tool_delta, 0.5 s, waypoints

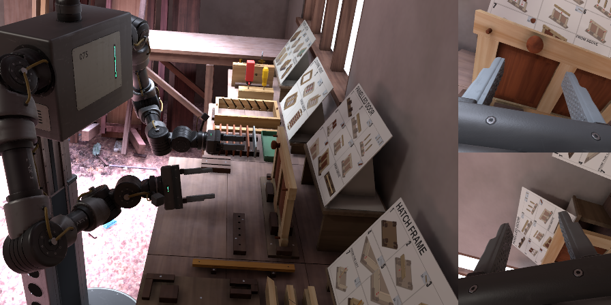R -4 676 1046, 99 -10 13, 15 88 -45, 56. L 98 781 1481, 100 0 0, 0 -11 -99, 70. Base. Camera 1015, 3 49 87, 100 -7 0

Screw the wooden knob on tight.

done
